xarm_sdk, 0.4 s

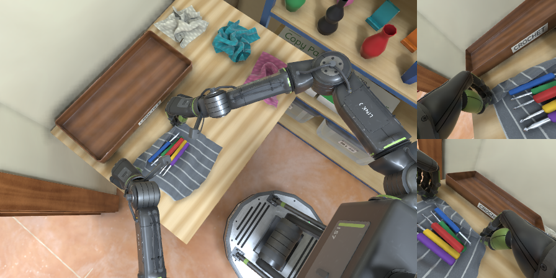R 630 -79 31, 5 22 -97, 98 17 9, 0, tips 15 39 126, 21 51 126, 4 48 126, -13 47 122, -27 49 110. L 638 130 20, 5 -3 -100, -100 1 -5, 0, tips 16 -45 121, 22 -54 124, 5 -54 123, -13 -52 122, -28 -54 109. Base. Camera 375 97 933, 14 -21 -97, -81 -59 1
right.set_servo_cartesian([630.1, -78.6, 30.7, 174.6, -12.0, 100.9])
right.set_gripper_position(0)
right.move_thumb(15.0, 39.3, 125.6)
right.move_index(21.3, 51.4, 126.0)
right.move_middle(4.0, 48.3, 126.2)
right.move_ring(-12.8, 46.7, 122.0)
right.move_little(-27.4, 49.4, 109.6)
left.set_servo_cartesian([637.8, 130.3, 19.7, -177.1, -2.0, -90.6])
left.set_gripper_position(0)
left.move_thumb(15.6, -45.4, 121.0)
left.move_index(21.5, -54.5, 124.3)
left.move_middle(4.6, -54.4, 123.4)
left.move_ring(-12.8, -51.9, 121.6)
left.move_little(-28.0, -54.2, 109.3)
base.move(0.0, 0.0, 0.0)

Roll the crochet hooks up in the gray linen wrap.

right.set_servo_cartesian([627.2, -79.2, 44.3, 175.6, -12.1, 100.6])
right.move_thumb(16.2, 58.6, 118.9)
right.move_index(19.8, 40.9, 122.4)
right.move_middle(4.5, 43.2, 123.5)
right.move_ring(-12.8, 46.6, 122.0)
right.move_little(-27.4, 50.2, 109.5)
left.set_servo_cartesian([636.4, 131.1, 39.0, -178.5, -4.2, -92.6])
left.set_gripper_position(1)
left.move_thumb(16.7, -49.2, 120.0)
left.move_index(21.0, -49.7, 122.5)
left.move_middle(4.6, -54.0, 123.2)
left.move_ring(-12.8, -51.8, 121.7)
left.move_little(-28.0, -54.2, 109.4)
base.move(0.0, -0.1, 0.0)
